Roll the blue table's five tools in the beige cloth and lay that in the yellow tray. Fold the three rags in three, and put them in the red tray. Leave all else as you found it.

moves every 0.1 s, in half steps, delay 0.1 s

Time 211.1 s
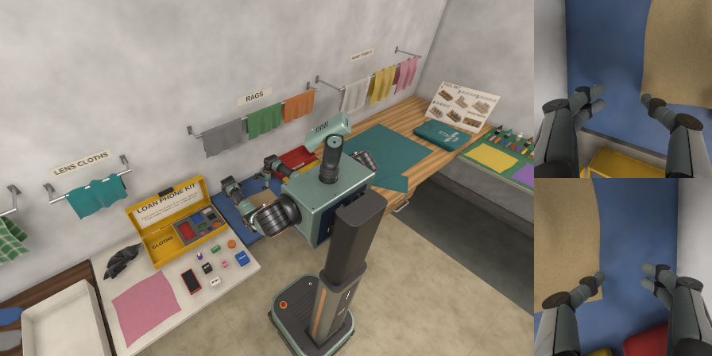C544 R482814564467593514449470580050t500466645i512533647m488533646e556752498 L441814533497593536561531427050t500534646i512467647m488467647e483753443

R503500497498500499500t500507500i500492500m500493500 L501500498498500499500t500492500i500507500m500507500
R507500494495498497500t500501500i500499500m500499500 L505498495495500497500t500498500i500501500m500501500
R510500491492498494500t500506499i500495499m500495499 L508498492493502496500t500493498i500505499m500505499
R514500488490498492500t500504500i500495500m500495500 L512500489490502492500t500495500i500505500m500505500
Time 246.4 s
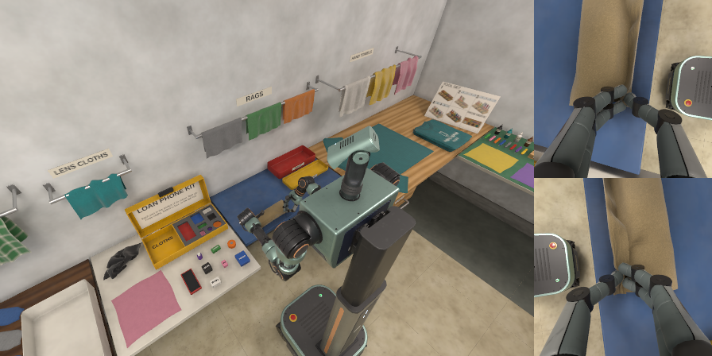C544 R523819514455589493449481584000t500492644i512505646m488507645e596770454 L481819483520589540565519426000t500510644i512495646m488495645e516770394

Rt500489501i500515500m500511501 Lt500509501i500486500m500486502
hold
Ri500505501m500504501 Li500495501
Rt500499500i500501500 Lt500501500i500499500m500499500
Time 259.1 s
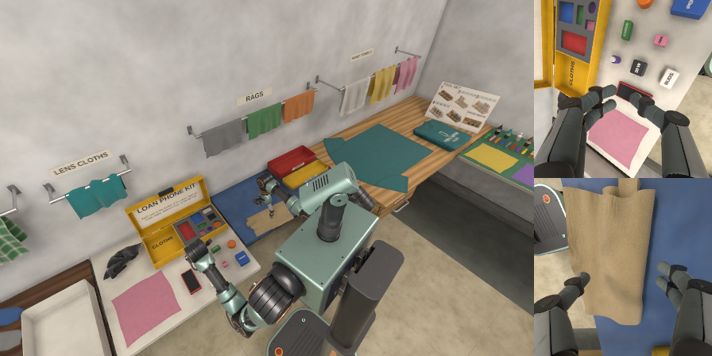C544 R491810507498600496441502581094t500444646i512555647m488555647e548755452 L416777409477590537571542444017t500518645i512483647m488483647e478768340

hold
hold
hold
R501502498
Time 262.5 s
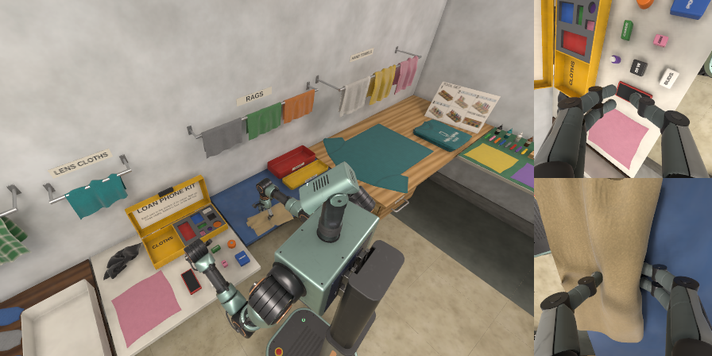C544 R491820506500600498443502582048t500464645i512528646m488529646e548755452 L416777409477590537571542444017t500518645i512483647m488483647e478768340

hold
hold
hold
hold
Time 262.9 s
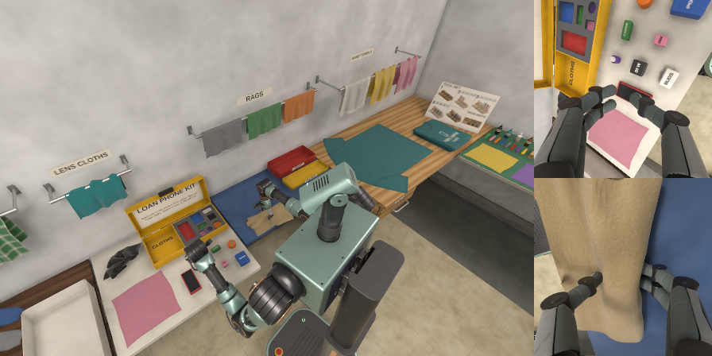C544 R491820506500600498443502582048t500464645i512528646m488529646e548755452 L416777409477590537571542444017t500518645i512483647m488483647e478768341

hold
hold
hold
hold
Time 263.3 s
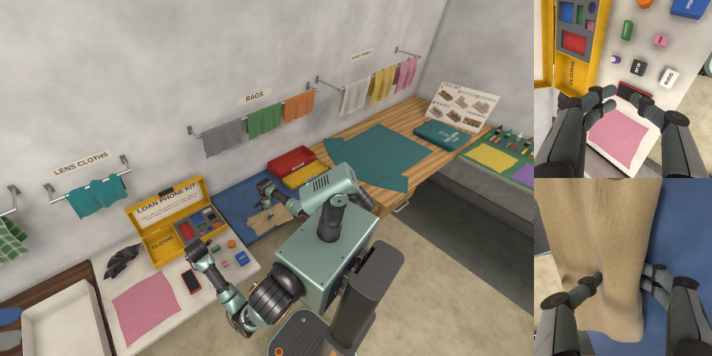C544 R491820506500600498443502582047t500464645i512528646m488529646e548755452 L416777409477590537571542444017t500518645i512483647m488483647e478768341

hold
hold
hold
hold
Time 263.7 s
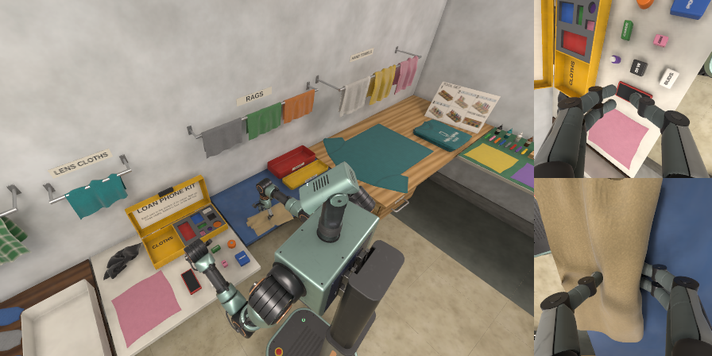C544 R491820506500600498443502582047t500464645i512528646m488528646e548755452 L416777409477590537571542444017t500518645i512483647m488483647e478768341

hold
hold
hold
hold
hold
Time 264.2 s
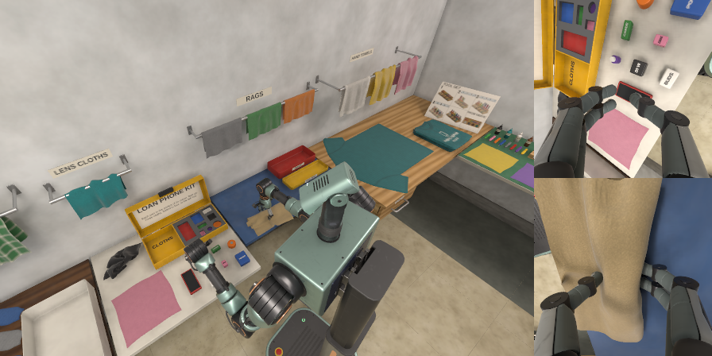C544 R491820506500600498443502582047t500464645i512528646m488528646e548755452 L416777409477590537571542444017t500518645i512483647m488483647e478768341

hold
hold
hold
hold
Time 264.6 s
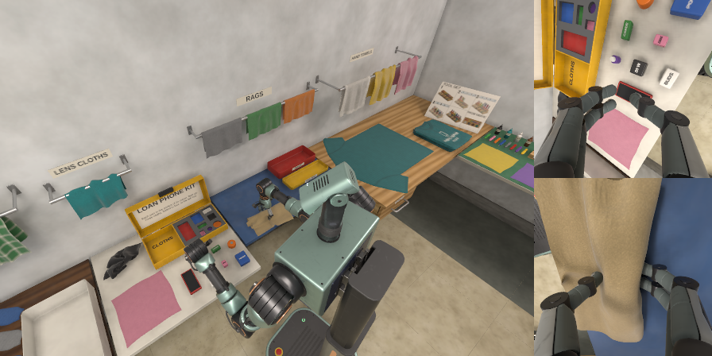C544 R491820506500600498443502582047t500464645i512528646m488528646e548755452 L416777409477590537571542444017t500518645i512483647m488483647e478768341

hold
hold
hold
hold
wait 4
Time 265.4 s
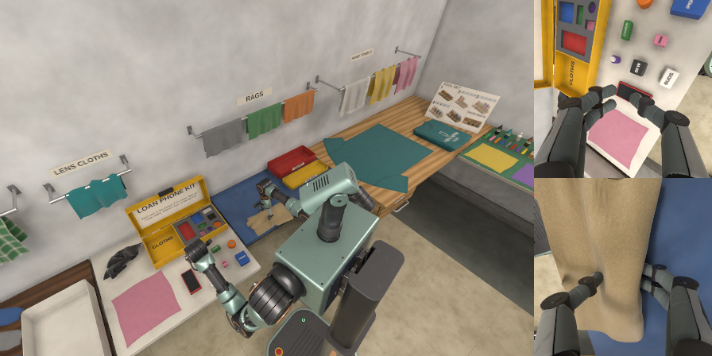C544 R491820506500600498443502582047t500464645i512528646m488528646e547755452 L416777409477590537571542444017t500518645i512483647m488483647e478768341

Ri500487497
hold
R502498500
R502494500
R502488500
R501482498t500513498i500490498m500491499
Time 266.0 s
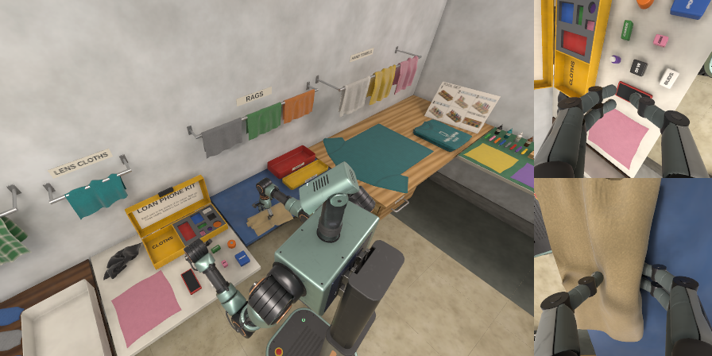C544 R491818507500600498443502582039t500468645i512524646m488524645e548755452 L416777409477590537571542444017t500518645i512483647m488483647e478768341

R503478497500500502500i500492498m500493499
R503474497t500508499i500492499m500493499
R502468500503500503500t500508499i500492499m500492499
R502466500505500503500t500508498i500492499m500492499
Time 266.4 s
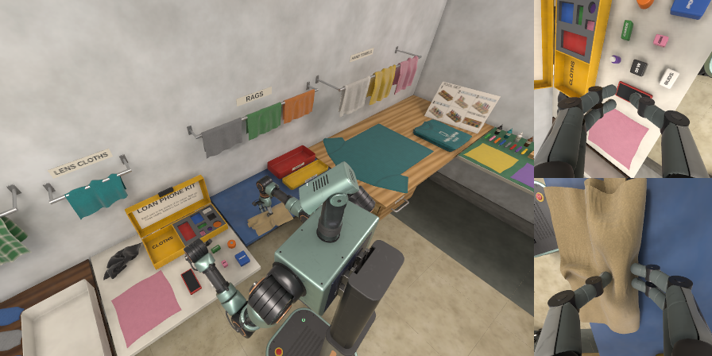C544 R491814506499600498443501582021t500478643i512516644m488517644e549756451 L416777409477590537571542444017t500518645i512483647m488483647e478768341

R502466500505502503500t500508498i500492499m500492499
R502474500t500497503i500505503m500505503
R500486500502500501500t500499502i500503502m500502502
Rt500496503i500508502m500507502
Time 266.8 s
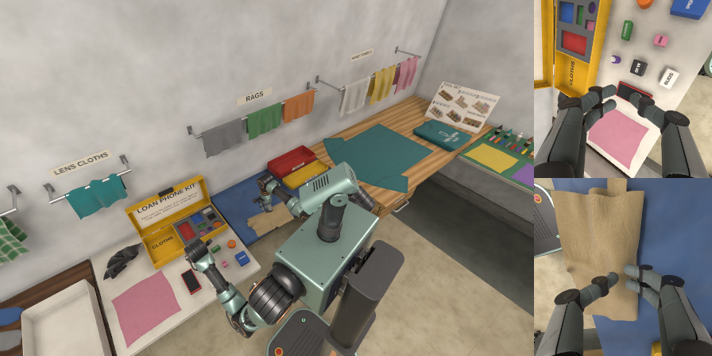C544 R491808507497600501444497583015t500482644i512513646m488514646e550757450 L416777409477590537571542444017t500518645i512483647m488483647e478768340

hold
R499496496t500493501i500509501m500509501 L502498501t500506500i500494500m500494500
R492494492500498500500t500486500i500516500m500515500 L504502509500500498500t500514500i500486500m500486500
R484494483499496502500t500479500i500522500m500522500 L505506519499502494500t500521500i500478500m500478500
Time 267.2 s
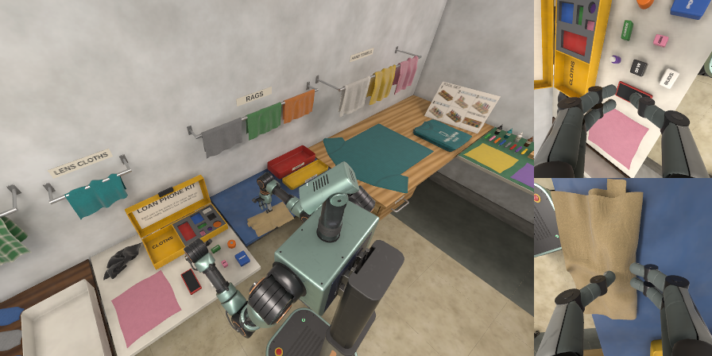C544 R491808506497600501443497582026t500478645i512520646m488521647e549757450 L416777409477590537571542444023t500521645i512480647m488480647e478767342

R472492476497494503500t500475500i500526500m500526500 L507510529496502491500t500525500i500474500m500474500
R461490468497492503500t500477500i500523500m500523500 L510514541495502489500t500524500i500476500m500476500
R449488459495490505500 L511520555493504487500
R441486453495488505500 L513524561492504483500m500492499
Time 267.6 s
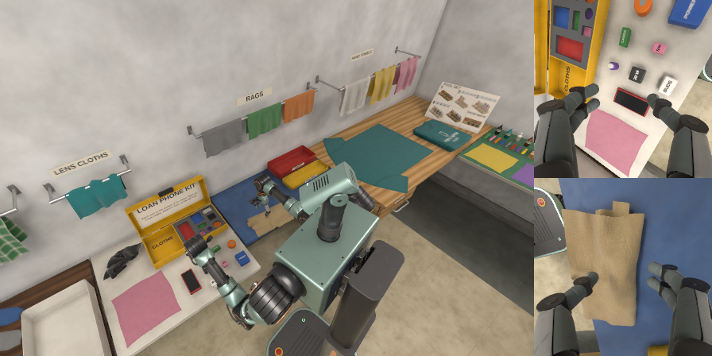C544 R482807500494600498439498579085t500448646i512550647m488550647e544755447 L418781418485593534573534441084t500552646i512450647m488450647e478765351

R439484451495488505500t500498500 L514524565494504483500
R439484451495488505500 L514524565494504483500
R438484449493488506500 L514524565494504483500
R443486450495488505500 L513522561492504483500
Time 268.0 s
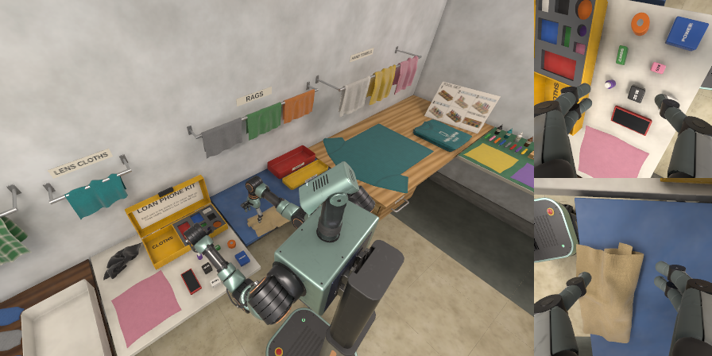C544 R469804490491599493432499573090t500446646i512553647m488552647e536752443 L421786432499596529575520437090t500554646i512448647m488447646e476759364

R451488460495490505500 L510518551495504487500
R461490466497492505500 L510514543495502489500
R472490476497494503500 L509510531498502492500
R483492481499496502500 L507506519499502494500
